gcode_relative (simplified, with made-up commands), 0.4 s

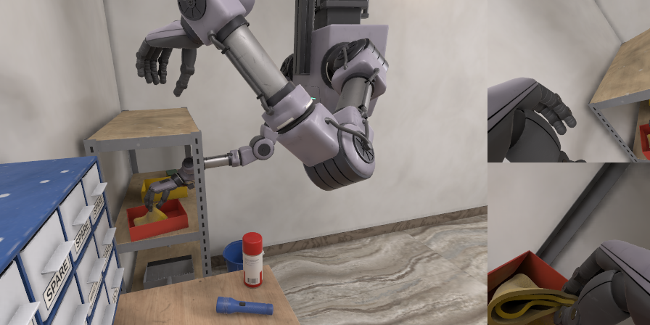R 658 -173 972, 43 16 -89, 83 31 46, 5, tips 15 34 126, 21 54 126, 5 55 126, -11 48 122, -28 48 109. L 499 260 1475, 30 -30 -90, -64 64 -43, 41, tips 15 -19 124, 23 -75 125, 5 -75 125, -13 -74 122, -34 -75 109. Base. Camera 441 872 1492, -15 -94 -31, -99 17 -2

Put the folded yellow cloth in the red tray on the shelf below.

T1 G91 G1 X-21.3 Y-13.2 Z-19.7 A-1.3 B4.8 C-0.1 S0.0
T2 G91 G1 X0.0 Y0.0 Z0.0 A0.0 B0.0 C0.0 S41.1
